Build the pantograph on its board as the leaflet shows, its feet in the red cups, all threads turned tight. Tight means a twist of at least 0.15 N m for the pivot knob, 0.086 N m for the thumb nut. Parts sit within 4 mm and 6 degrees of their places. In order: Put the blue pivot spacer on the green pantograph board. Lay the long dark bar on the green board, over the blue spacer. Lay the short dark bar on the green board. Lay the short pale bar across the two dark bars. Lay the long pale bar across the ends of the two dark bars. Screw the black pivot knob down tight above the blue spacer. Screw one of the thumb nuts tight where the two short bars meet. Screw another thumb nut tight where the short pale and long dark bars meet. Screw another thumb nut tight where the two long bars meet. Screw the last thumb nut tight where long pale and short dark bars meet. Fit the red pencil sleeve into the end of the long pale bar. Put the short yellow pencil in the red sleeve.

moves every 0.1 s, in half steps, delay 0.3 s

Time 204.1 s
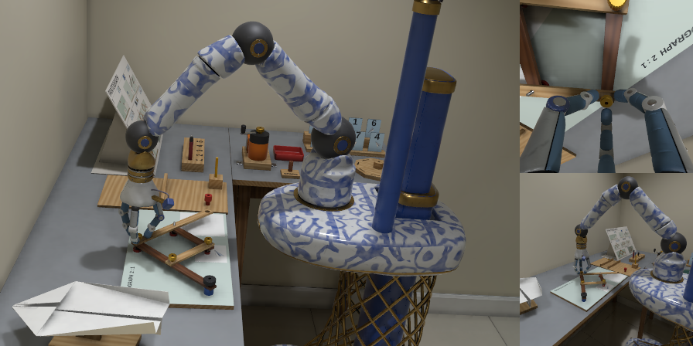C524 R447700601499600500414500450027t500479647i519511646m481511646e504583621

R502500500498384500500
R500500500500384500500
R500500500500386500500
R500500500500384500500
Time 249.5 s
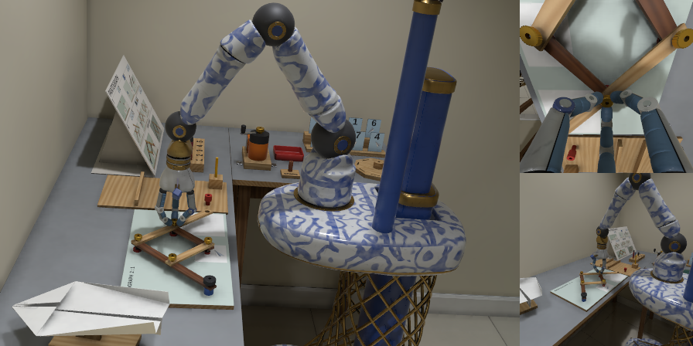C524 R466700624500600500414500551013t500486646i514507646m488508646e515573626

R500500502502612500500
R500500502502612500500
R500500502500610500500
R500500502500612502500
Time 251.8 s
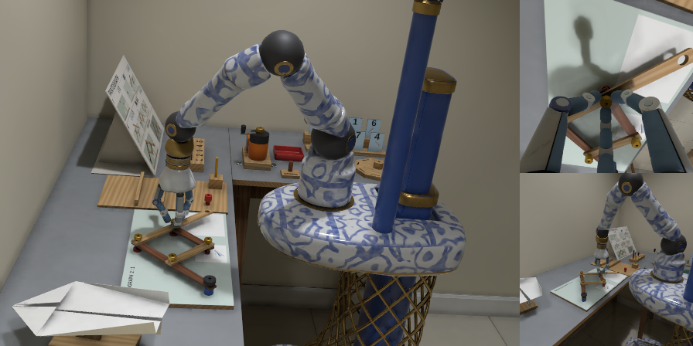C524 R466701624500600499598500479020t500482647i515508646m484508647e519582599

R502500500500474500500
R502498500500428498500
R500498500500396498500
R498498502500386500500
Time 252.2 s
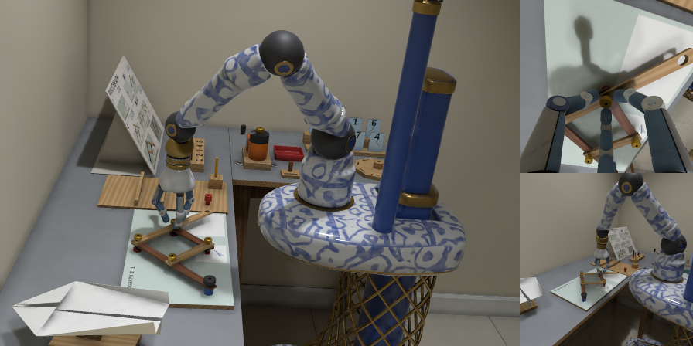C524 R466701624500600500598500479026t500479647i518510646m481511647e519582599

R500498500500384500500
R500498500500384500500
R500500500500384500500
R500500500500384500500
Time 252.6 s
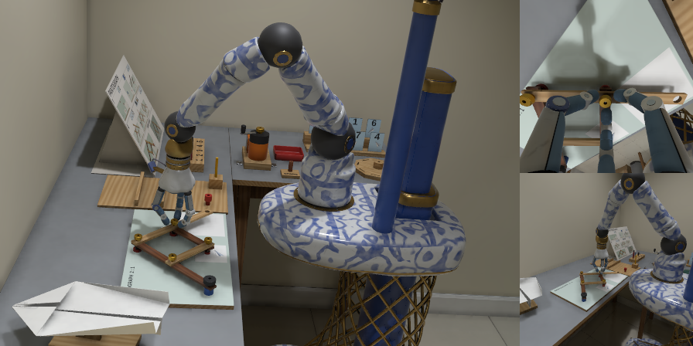C524 R466700624500600500589500545027t500479647i518511647m481511647e518578606

R500500500500384498500
R500500500500386498500
R500500500500384500500
R500498500498384500500
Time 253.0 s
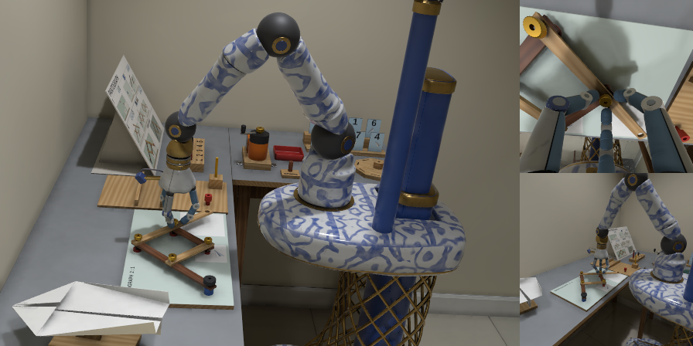C524 R466700624500600500523500597027t500479647i518511647m481511647e517575614

R500498500498384498500
R500500500500386498500
R500500500500386500500
R500500500500384500500
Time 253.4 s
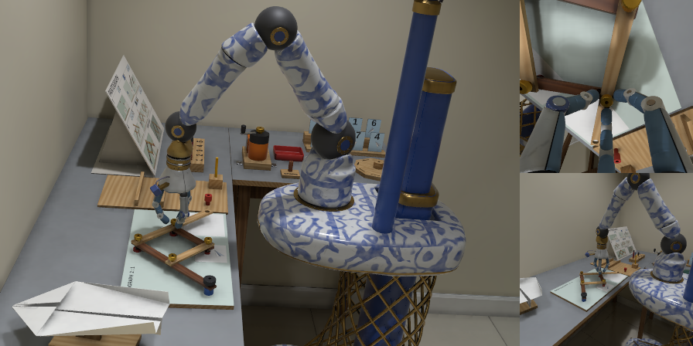C524 R466700624499600500440500580027t500479647i518511647m481511647e516573622

R500500500500386500500
R500500500500384500500
R502500500500384498500
R500500500500386498500
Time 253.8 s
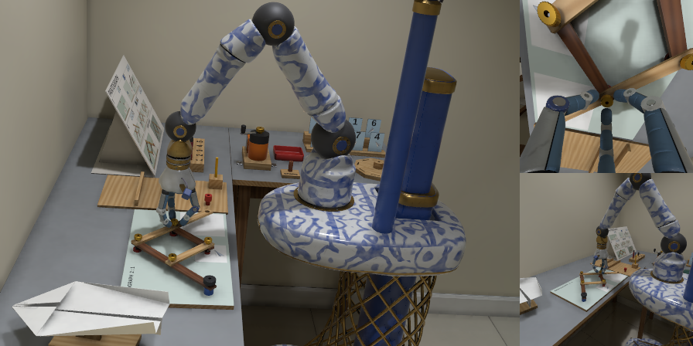C524 R466700624500600500400500507027t500479647i518511647m481511647e514573629

R500500500498384500500
R500500500498384500500
R500498500500386500500
R500498498500384500500e496504524
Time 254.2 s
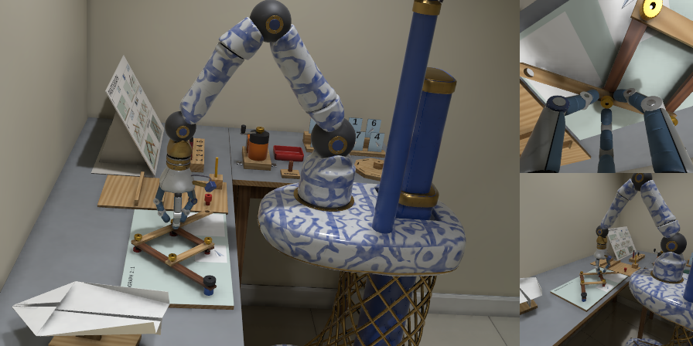C524 R466700624500600500430500428027t500479647i518511647m481511647e513573636

R500500500500384500500
R500500500500386500500
R500500500500384500500
R500500500500384500500
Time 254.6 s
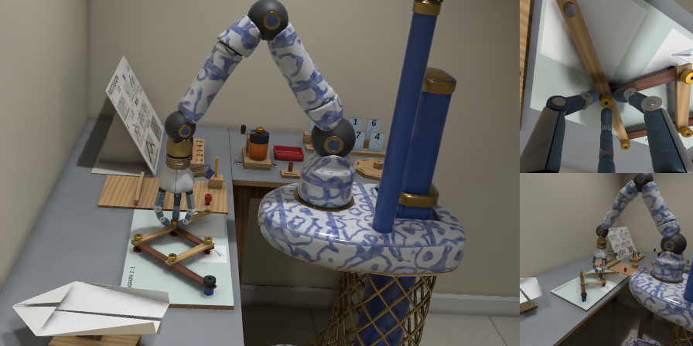C524 R466700624500600500510500401027t500479647i518511647m481511647e512573643

R500500500498386502500
R502500500498384502500
R502498500500384500500
R500500500500384500500
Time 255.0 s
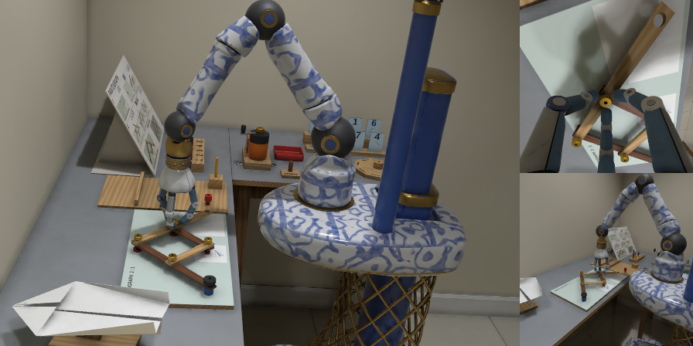C524 R466700624500600500583500444027t500479647i518511647m481511647e510575650

R498500500500410502500t500505500i495497500m504497500
R500500500500456502500
R500500500500490500500t500505500i495497500m505497500
R500500500t500505500i494497500m505497500
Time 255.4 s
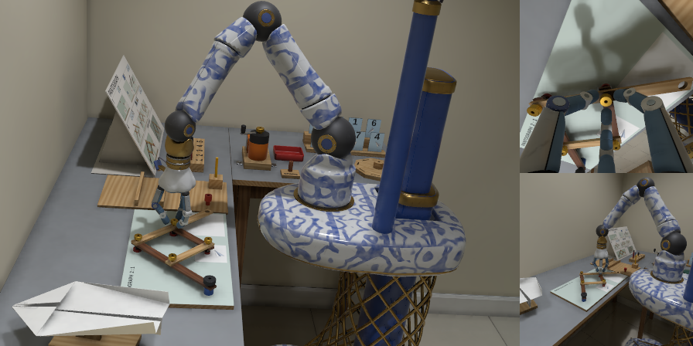C524 R467700624500600500596500527027t500479647i518511647m481511647e509578659

Rt500500499i499499499m505497500
Rt500502499i497498498m501499499
Rt500508496i489493494m509495495
Rt500515493i481489489m515492490
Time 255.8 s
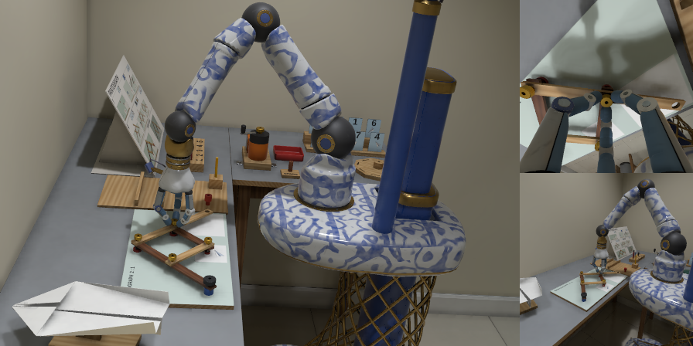C524 R466700624500600500589500545016t500484647i514508648m486508647e509579661

Rt500514494
Rt500513494i483490490
R500500500500514500500
R500500500500542500500
R502500500500572500500m514492492
R502502500500596498500t500513493i482490489m515491491
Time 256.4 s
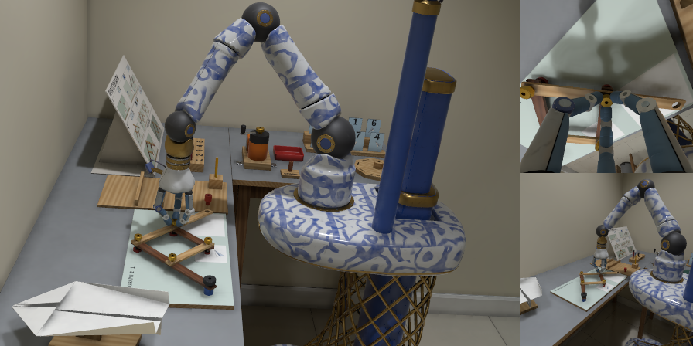C524 R466700624500600500590500544013t500485646i513508647m488507646e509579660

R502502500500610498500t500515492i479489487m517490489
R502500500500616500500t500517491i478488486m518489488
R502500500500616500500t500518491i477488486m520488487
R502500500500616498500
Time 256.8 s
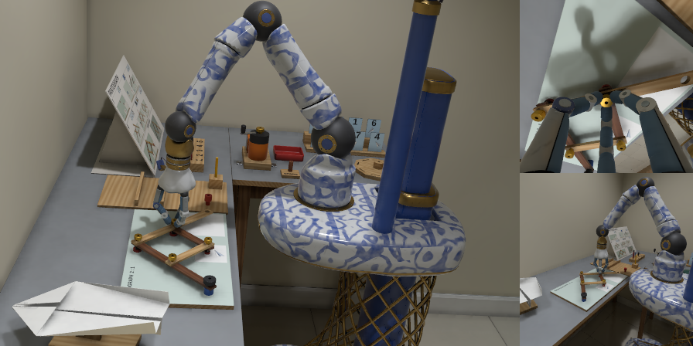C524 R466701624500600500600500497013t500485646i513507647m488507646e509577656

R502502500500616498500i478488486
R502502500500616500500
R502500500500614500500
R502500500500614498500
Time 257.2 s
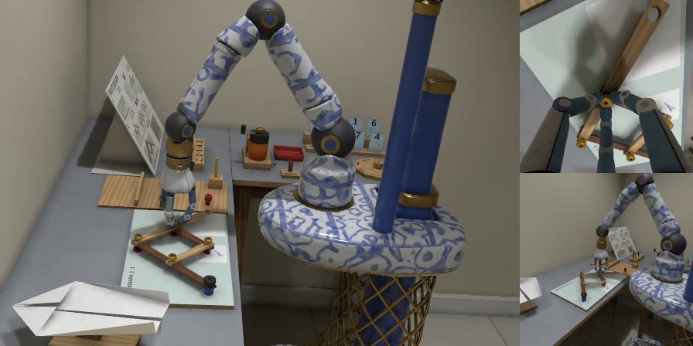C524 R466700624500600500562500422012t500485646i512507647m488506646e511575648

R502502500500616498500
R502502500500616500500
R502500500500616500500
R502502500500616498500
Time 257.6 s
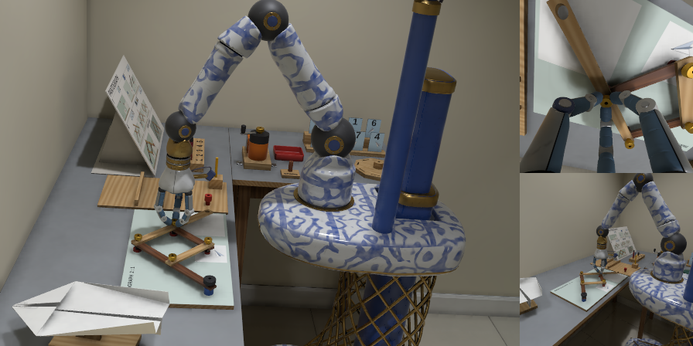C524 R466700624500600500481500402012t500486646i512507647m487506646e512573641

R502502500500614498500i479486486m521488486
R502500500500614500500
R502500500500616500500
R502502500500616500500
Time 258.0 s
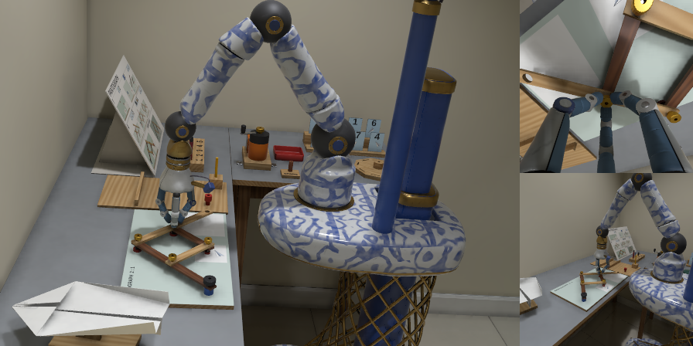C524 R466701624500600500413500451012t500486646i512508647m488507646e513573634

R502502500500616500500
R502500502502614500500
R500500502502616500500
R500502500500616500500
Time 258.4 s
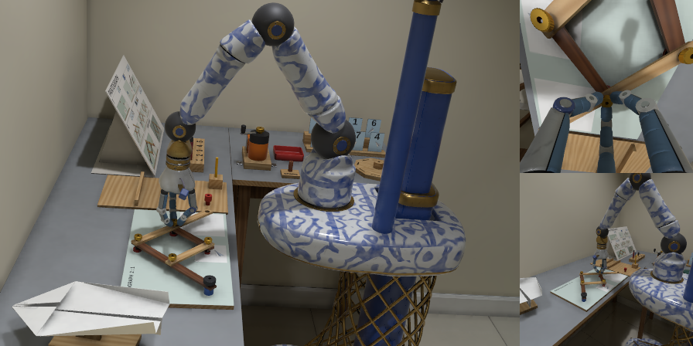C524 R466701624500600499406500535012t500486646i513507647m488507646e515573627

R500500502500616500500
R500500502500614500500
R500502502502606502500
R500500502502594502500
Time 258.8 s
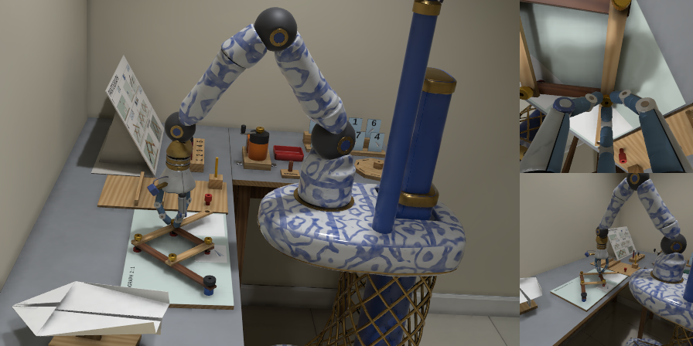C524 R466701624500600500466500594012t500486646i513507647m488507646e516574619

R500500502500582500500
R500500502500572500500
R500500502500566500500i477488485m519487487
R500500502500562500500
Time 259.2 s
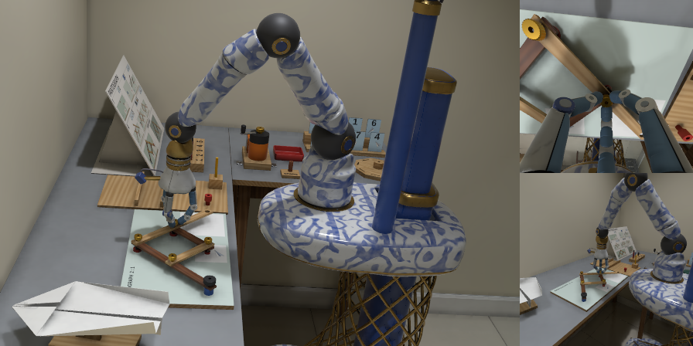C524 R466701624500600500543500590012t500486647i513506647m488507646e517576612

R500500502500558500500
R500500502502552500500i476490485m518486487
R500500504500546500500
R500500504500542500500
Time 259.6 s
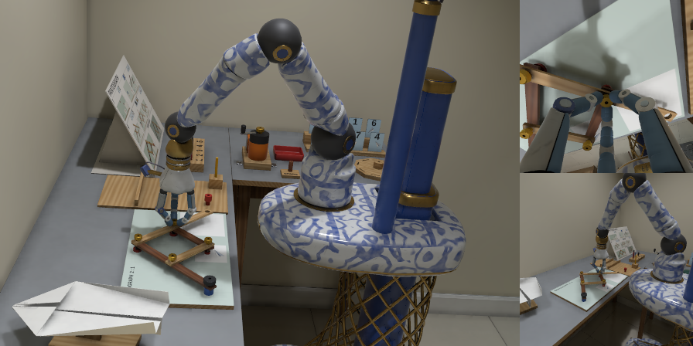C524 R466701624500600499582500557012t500486647i513506647m489508646e518578607

R500500504500540500500
R500500502500536500500
R502500502500534500500i475491485m517484487
R502500504500534500500e501510480
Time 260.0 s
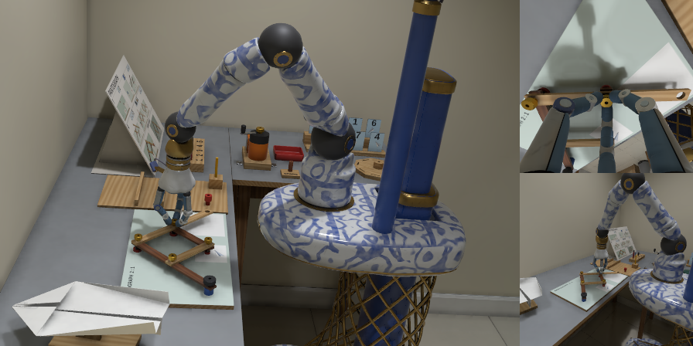C524 R466701624500600499597500525012t500486647i513506647m489508646e519579604

R502500504502534500500
R500500502500534500500t501518490i476493486m517481486
R500500500500528500500i477495487
hold
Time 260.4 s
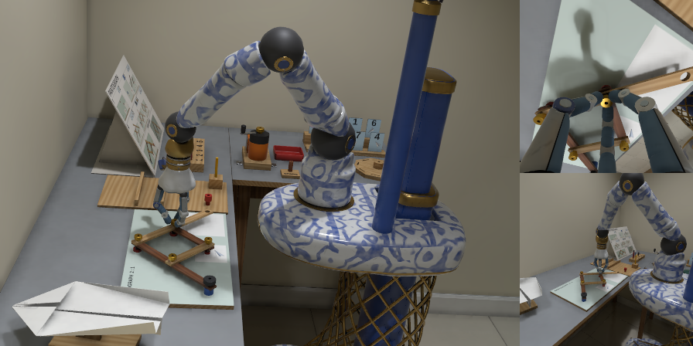C524 R466701624500600499600500498012t500486647i513505647m489509646e519581600

Ri476497487m516478486
hold
Rt501517490i476498487m515477485
Rt500509496i488497495m510490494
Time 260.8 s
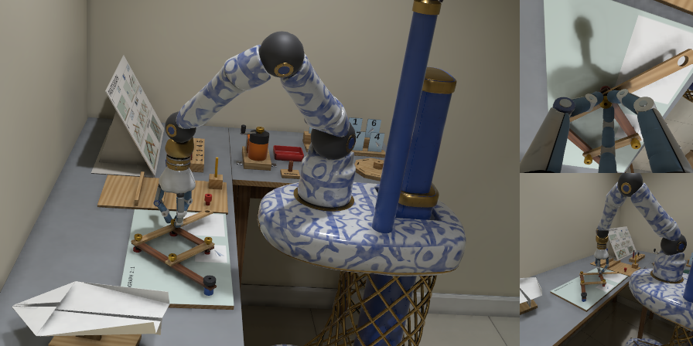C524 R466701624500600500598500480012t500486646i512503646m489511646e519582598

Rt500501500i500499500m501500500
Rt500499500i501500500m499500500
Rt500499500i501501500m498500500
Rt500498499i501501499
Rt500498499i501502499m497500499
Rt500492499i507507499m492502499
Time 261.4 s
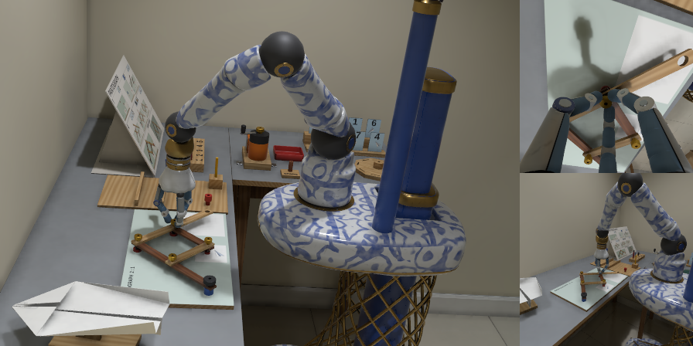C524 R466701624500600500598500480016t500484647i514504647m488512647e519582598

Rt500494500i506507500m492501500
Rm495500501
Ri501503501
Rm500499500
hold
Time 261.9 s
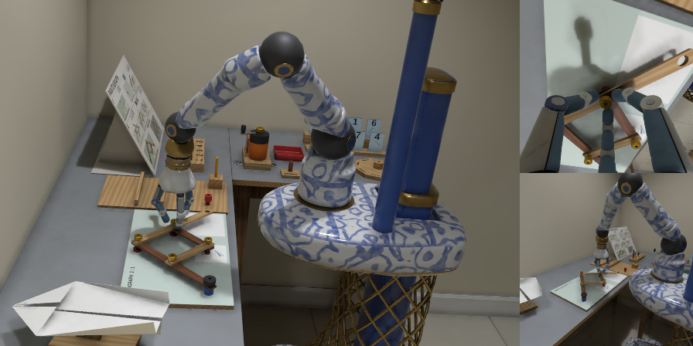C524 R466701624500600500598500480028t500477646i519509646m481513646e519583598

hold
R500484500
R502470504500496500500t500499500i501500499m499500500
R512464527500476500500
R520468552500454498500i501500500
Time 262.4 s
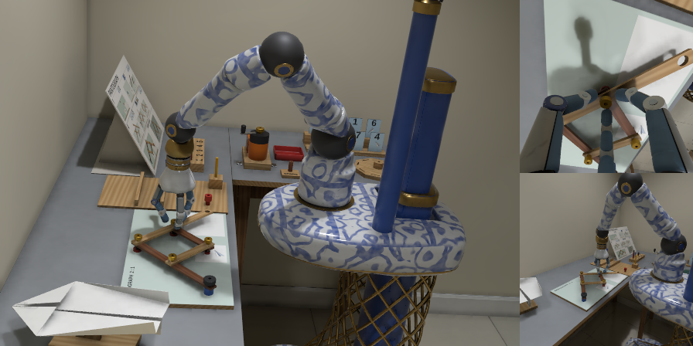C524 R466700624500600500598500480031t500477646i520512647m480512646e519583598

R527480572500432498500
R532492582500418498500
R534498585500412498500
R532500584500410500500
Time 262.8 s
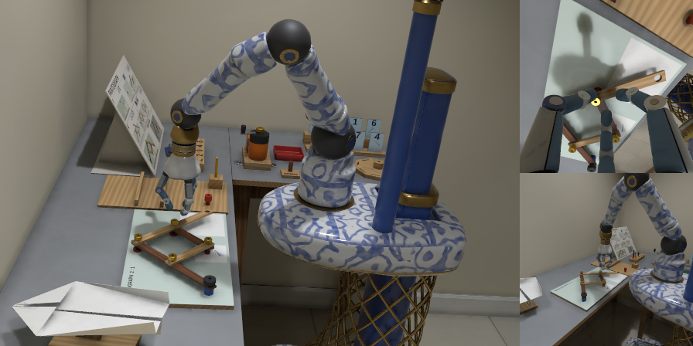C524 R469693632500600500600500504033t500476646i521512646m479512647e523577603

R532500582502410500500
R533500580502410500500
R533500580500412498500
R533500580500420498500
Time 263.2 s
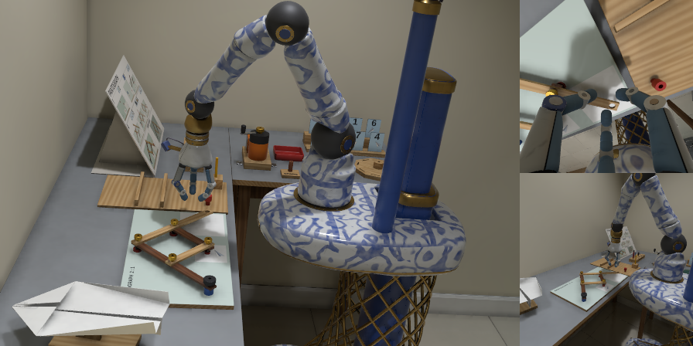C524 R476693650499600499577501564033t500476646i521512647m479512647e522570620

R525502568500436500500
R519506547500456500500
R510508527502474500500
R503508510502488500500
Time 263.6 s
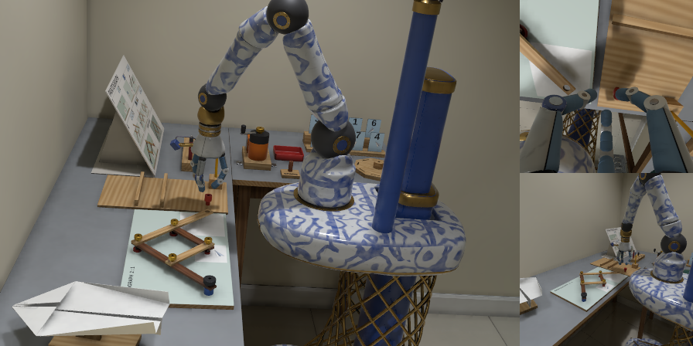C524 R483693667499600499525501597033t500476646i521512647m479512647e523567635

R502504502
hold
hold
hold
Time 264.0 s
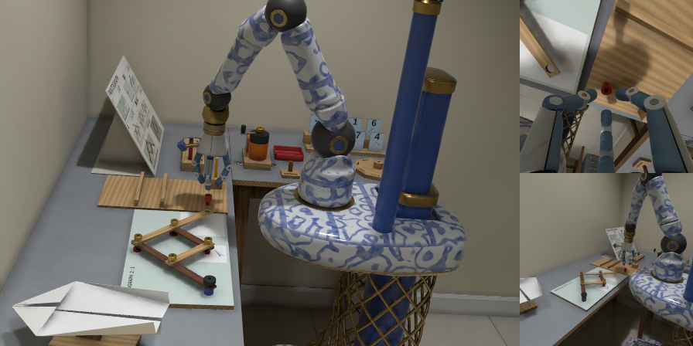C524 R485695672499600500508500600033t500476646i521512647m479512647e522567640

R500514500
R500528500
R500536500
R502536500
R502532502498500500500
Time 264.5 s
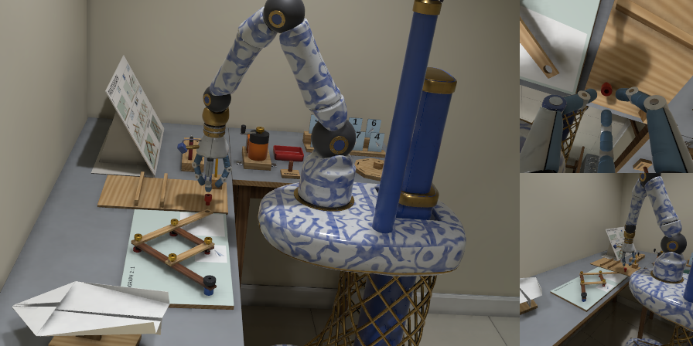C524 R485697672499600500509500600033t500476646i521512647m479512647e521568640

R500526500
R500516500500500500500
hold
hold
